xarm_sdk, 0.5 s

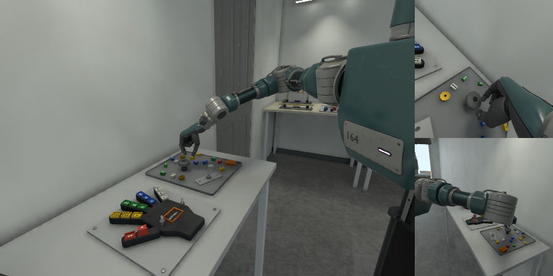R 479 -429 84, 8 -2 -100, 95 -30 8, 10, tips 15 29 124, 15 65 125, 6 43 74, -10 40 66, -22 39 59. Base. Camera 385 355 407, 2 -95 -31, -100 -1 -3
arm.set_servo_cartesian([479.5, -429.0, 84.2, 175.5, -0.4, 72.3])
arm.set_gripper_position(86)
arm.move_thumb(14.9, 29.3, 124.1)
arm.move_index(15.4, 64.6, 125.2)
arm.move_middle(6.1, 43.4, 74.0)
arm.move_ring(-10.0, 40.3, 65.6)
arm.move_little(-21.6, 39.0, 59.4)
base.move(0.0, 0.0, 0.0)

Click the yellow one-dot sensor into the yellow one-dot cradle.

arm.set_servo_cartesian([455.1, -547.2, 74.5, 175.7, 0.5, 35.3])
arm.set_gripper_position(83)
arm.move_thumb(15.1, 29.2, 124.2)
arm.move_index(15.2, 64.4, 125.1)
arm.move_middle(5.7, 43.7, 73.8)
arm.move_ring(-10.0, 41.0, 64.8)
arm.move_little(-21.3, 39.0, 59.5)
